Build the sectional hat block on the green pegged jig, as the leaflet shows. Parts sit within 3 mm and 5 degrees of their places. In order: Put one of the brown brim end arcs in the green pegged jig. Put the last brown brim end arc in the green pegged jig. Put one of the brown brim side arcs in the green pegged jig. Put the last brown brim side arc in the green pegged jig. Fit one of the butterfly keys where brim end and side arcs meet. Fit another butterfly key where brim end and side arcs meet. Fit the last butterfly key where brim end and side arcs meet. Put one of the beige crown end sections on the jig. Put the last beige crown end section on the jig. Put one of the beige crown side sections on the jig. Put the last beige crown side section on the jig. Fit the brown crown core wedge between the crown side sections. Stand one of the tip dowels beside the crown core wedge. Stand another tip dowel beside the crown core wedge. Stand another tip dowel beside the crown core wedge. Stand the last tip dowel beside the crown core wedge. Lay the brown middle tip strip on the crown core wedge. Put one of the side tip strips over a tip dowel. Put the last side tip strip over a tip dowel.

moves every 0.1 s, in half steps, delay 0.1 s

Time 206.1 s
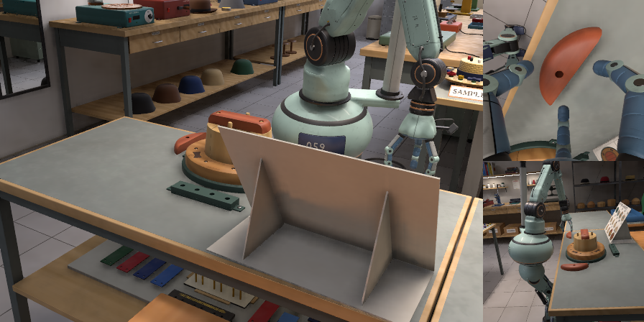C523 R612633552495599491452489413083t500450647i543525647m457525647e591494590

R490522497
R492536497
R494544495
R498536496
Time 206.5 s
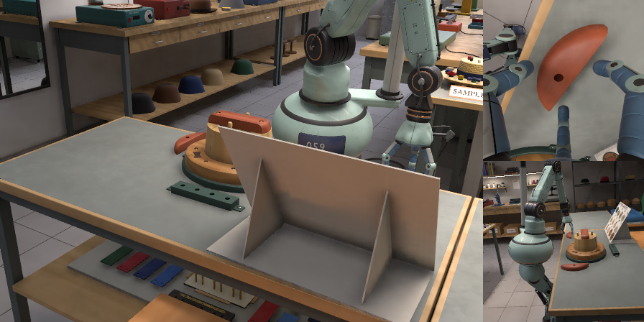C523 R610640552495599491452490413083t500450647i543525647m457525647e593498584

R498522498
R498510500
hold
R500500500
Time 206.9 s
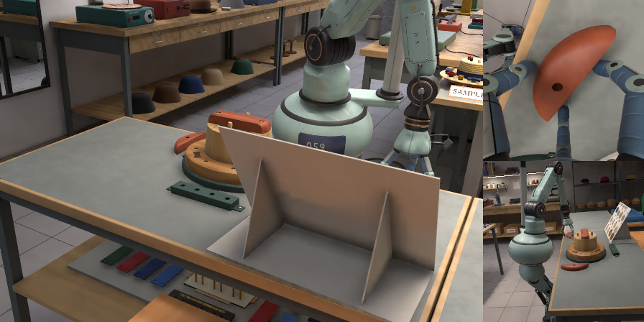C523 R610643551495599491452490413083t500450647i543525647m457525647e594500582

hold
Rt500510500i493496500m507496500
Rt500514500
Rt500514500
Rt500513500
Rt500513499i497497499m503497499
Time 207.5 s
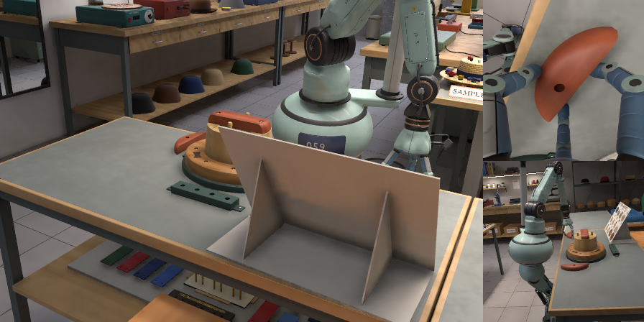C523 R610643551495599491452490413068t500461647i537523647m463523647e594500582

Rt500514498i495494499m505495499
Ri494491498m506491498
Ri493488498m507488498
Ri493485498m507485498
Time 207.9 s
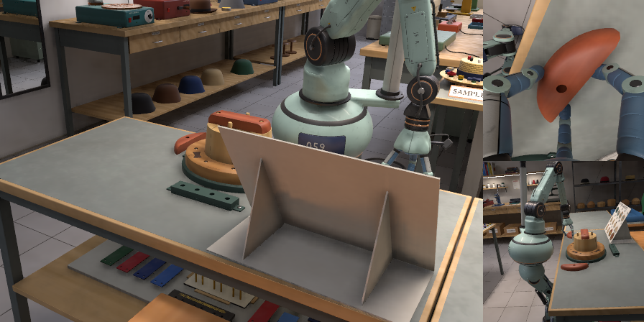C523 R610643551495599491452490413066t500464648i537524647m463524647e594500582

Ri493485498m507485498
hold
hold
R500490500
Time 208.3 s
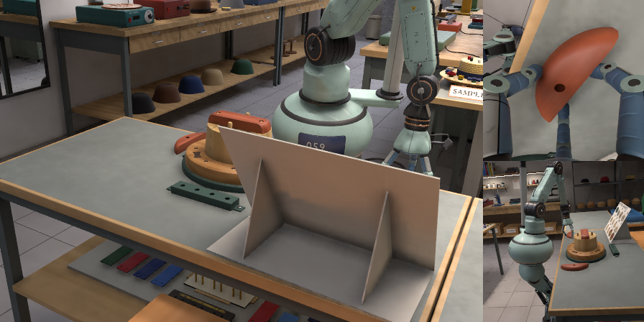C523 R610643551495599491452490413065t500462648i536521647m464521647e594500582

R500476500
R494454499
R482436500
R460424500
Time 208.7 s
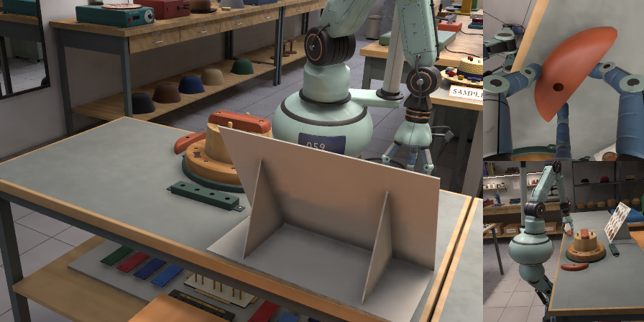C523 R608633551495599490452489413065t500460649i536520647m464520647e590494589

R440420498
R424428498502502500500
R413436501
R409444504
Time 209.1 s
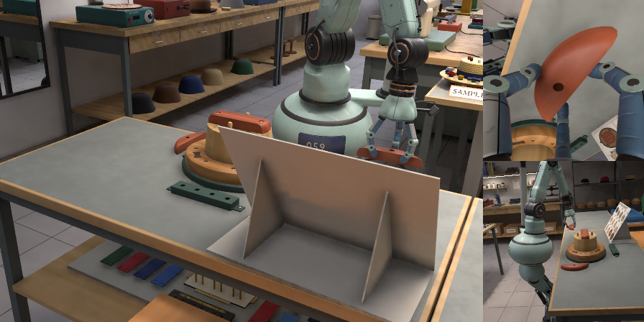C523 R593618551495599491451490413065t500460649i536520647m464520647e577484602

R403448508
R398454511
R398460515
R399464521
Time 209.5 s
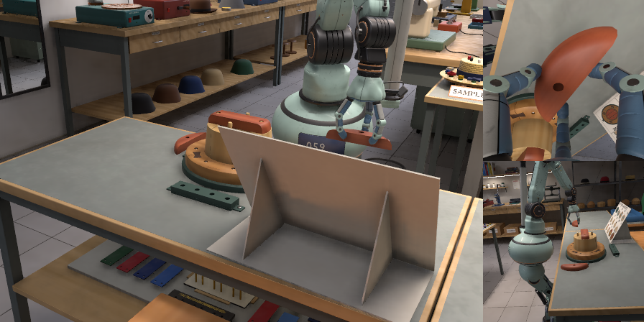C523 R571608554495599491451490413065t500460649i536519647m464520647e569479615

R399466525
R398470531
R398474535502502502500
R399478539
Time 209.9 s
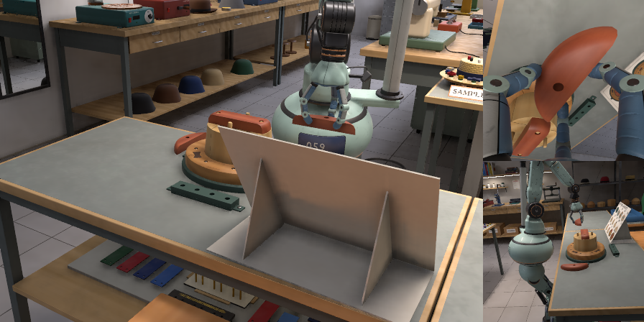C523 R550601561495599491451490414065t500460649i536519647m464520647e566477625

R401480544
R400482552500502502500
R403486556
R407490558
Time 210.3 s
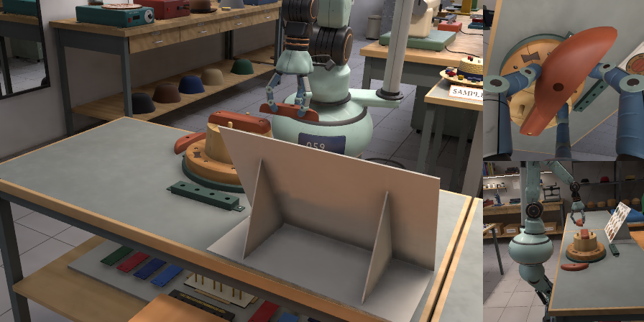C523 R529597571495599490450489414065t500460649i536519647m464520647e567476630

R409496563
R410504567
R418510566
R438518550
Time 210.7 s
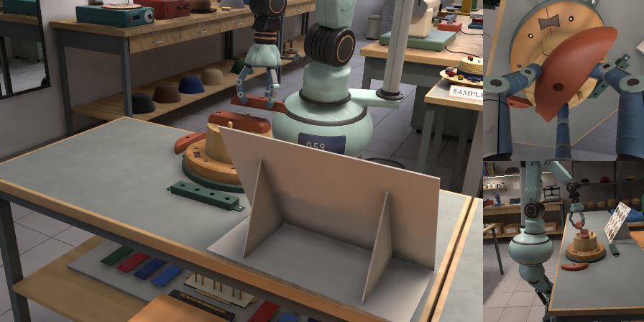C523 R511597585495599490450489414065t500460649i536519647m464520647e565476628

R463524530
R482518514
R495508506
hold
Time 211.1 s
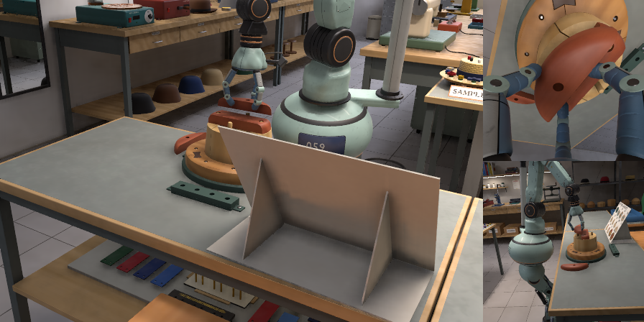C523 R506601589494599491450489414065t500460649i536519647m464520647e562477625

hold
hold
R500500500502500498500
hold
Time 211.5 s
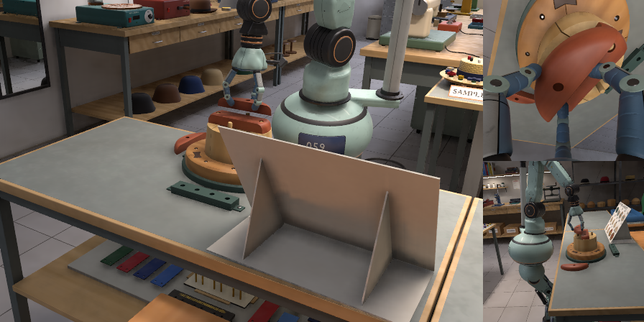C523 R506601590495600492450490414065t500460649i536519647m464520647e561477625

R500500502504500498500
hold
R502504500504500498500
R502506500
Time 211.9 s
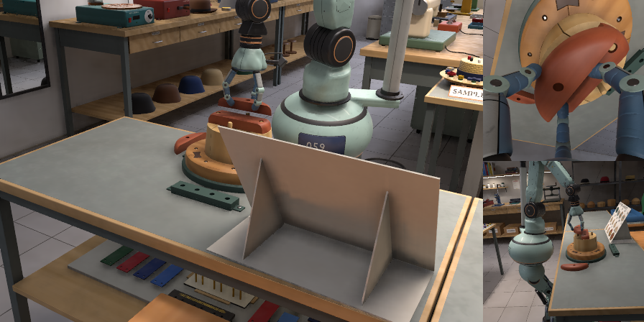C523 R506601590496600494450493414065t500460649i536519647m464520647e561477625

R502508500502500498500
R502510502
R500508502
R500506500
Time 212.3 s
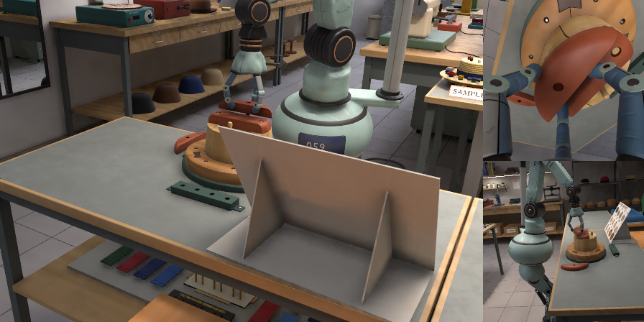C523 R506603590496600495450494414065t500460649i536519647m464520647e559477623

R500506500
R500506500
R500508500
R500508498
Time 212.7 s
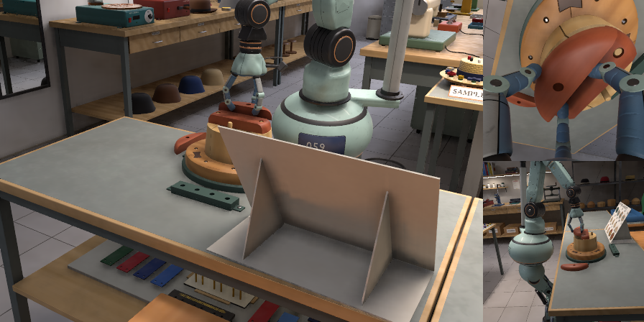C523 R506605590496600495450494414065t500460649i536519647m464520647e558478623

R498504498
hold
hold
hold
R500500500t500485499i500502500m500502500
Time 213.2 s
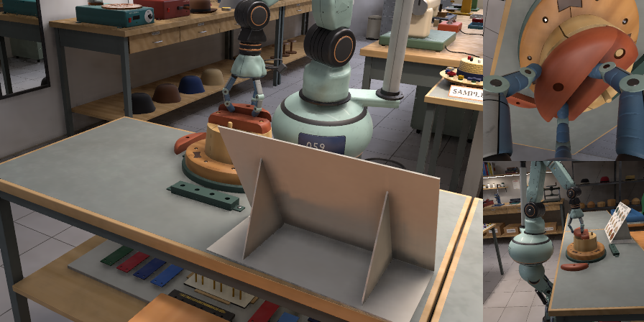C523 R506605590496600495450494414065t500460649i536519647m464520647e557478622

Ri500503500m500503500
Rt500483500i500505500m500504500
Rt500490499i500502500m499502500
Rt500501499i500499500m499499500
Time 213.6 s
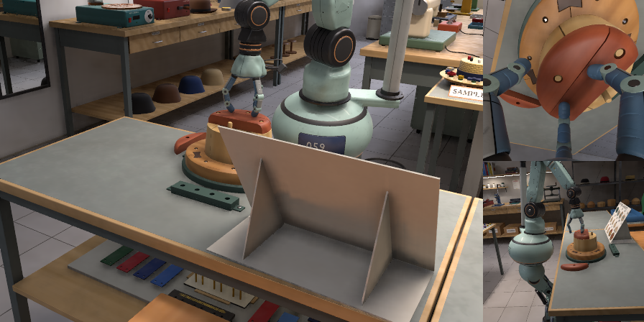C523 R506605590496600495450494414078t500443648i535523647m465522647e557478622

Rt500507499
Rt500508499m500499500
Ri500499500
hold
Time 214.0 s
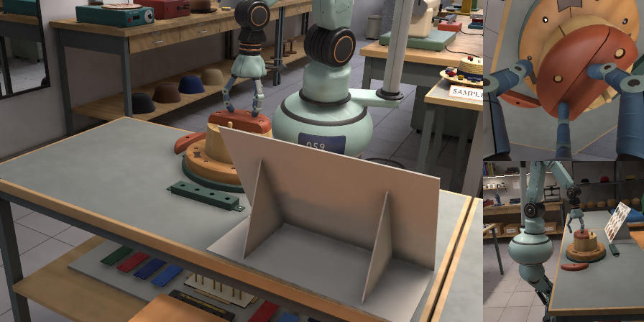C523 R506605590496600495450494414072t500451647i536521647m464521647e557478622

Rt500501500
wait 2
R498480502500502500500t500499500i507504500m493504500
R489462509500504500500
R460456534500514496500
R427464560503524492500i503502500
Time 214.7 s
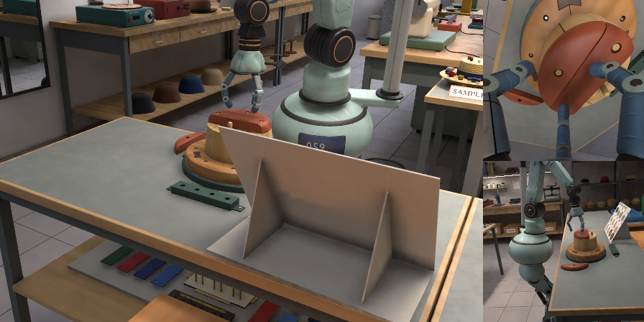C523 R504600592497600495448494415081t500450647i541524647m459524647e560477625

R403488578503530490500
R394514585503534490500
R394540585503534490500
R401558582503532492500
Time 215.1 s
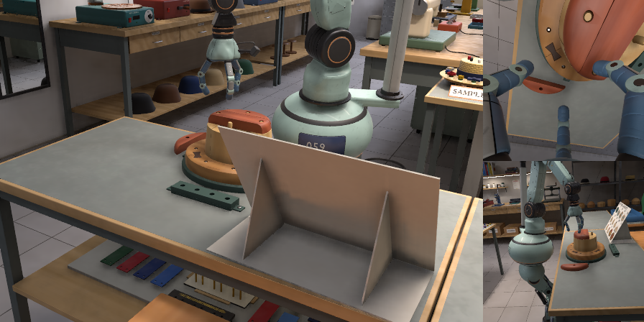C523 R487598606502600496431499427083t500450647i543525647m457525647e549479623

R409576575501530494500
R418592568501528494500
R436606551500520496500
R456612537502514498500
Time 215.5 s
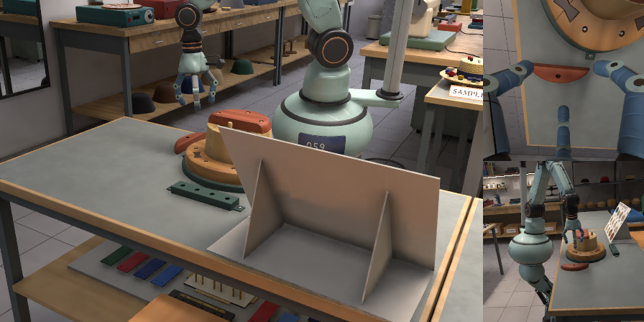C523 R466616623509599495416505446083t500450647i543525647m457525647e516493626

R478590522502508500500
R493560507500504502500
R500530502
R500510500
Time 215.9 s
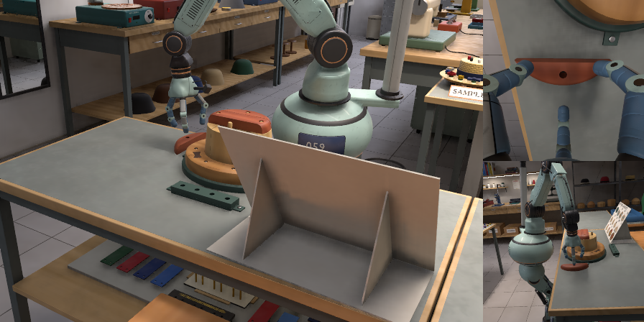C523 R461632627510599494413505450083t500450647i543525647m457525647e506501627

hold
hold
R504510498
R506522497
